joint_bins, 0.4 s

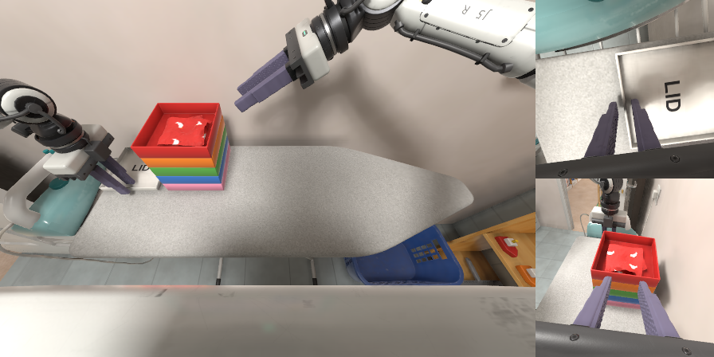R joints 97 34 -87 90 -50 53 137, 498 51 1134, 0 82 -58, 100 0 0, 44. L joints 109 74 -119 104 -86 77 -62, 419 406 913, 0 -2 -100, 100 0 0, 23. Torso joints 384. Base. Head 0 55. Camera 142 0 1342, 57 0 -82, 0 -100 0

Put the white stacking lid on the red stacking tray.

128 128 128 128 128 128 128 88 125 127 127 128 125 125 130 45 128 128 128 128 128 128
